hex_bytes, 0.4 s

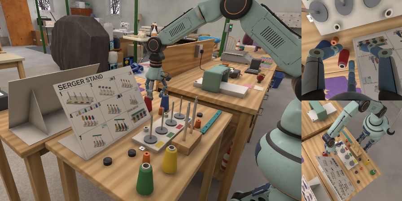R 34 366 892, 0 100 0, -98 0 -19, 51, tips 0 -34 146, 29 17 146, -29 16 146. Camera 505, 2 41 91, 100 -5 0

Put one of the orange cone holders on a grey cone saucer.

5EA59E95F80F80391EBA980082F7FF7D37E97FF82C7E97FF
